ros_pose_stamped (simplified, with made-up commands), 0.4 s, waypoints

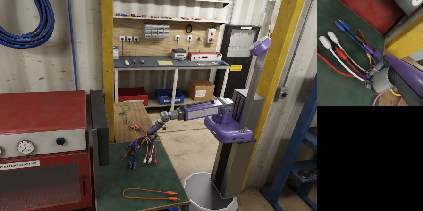R 635 12 60, -14 3 -99, 97 -19 -14, 0, tips 15 40 122, 22 51 120, 8 49 124, -8 28 66, -17 31 57. Base. Camera 1098 1494 1157, -28 -85 -45, -96 28 8
pose: {position: {x: 0.6351, y: 0.0119, z: 0.0599}, orientation: {x: -0.769, y: -0.635, z: 0.045, w: 0.054}}
gripper: {position: 0.0000}
thumb: {thumb_x: 0.0146, thumb_y: 0.0397, thumb_z: 0.1222}
index: {index_x: 0.0224, index_y: 0.0515, index_z: 0.1202}
middle: {middle_x: 0.0075, middle_y: 0.0491, middle_z: 0.1236}
ring: {ring_x: -0.0083, ring_y: 0.0284, ring_z: 0.0658}
little: {little_x: -0.0169, little_y: 0.0310, little_z: 0.0569}
base: {forward: 0.0000, left: 0.0000, turn_left: 0.000}

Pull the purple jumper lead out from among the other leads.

pose: {position: {x: 0.6498, y: 0.0237, z: 0.1481}, orientation: {x: -0.773, y: -0.632, z: 0.034, w: 0.042}}
thumb: {thumb_x: 0.0177, thumb_y: 0.0619, thumb_z: 0.1122}
index: {index_x: 0.0212, index_y: 0.0429, index_z: 0.1168}
middle: {middle_x: 0.0047, middle_y: 0.0371, middle_z: 0.1170}
ring: {ring_x: -0.0082, ring_y: 0.0294, ring_z: 0.0631}
little: {little_x: -0.0165, little_y: 0.0312, little_z: 0.0574}
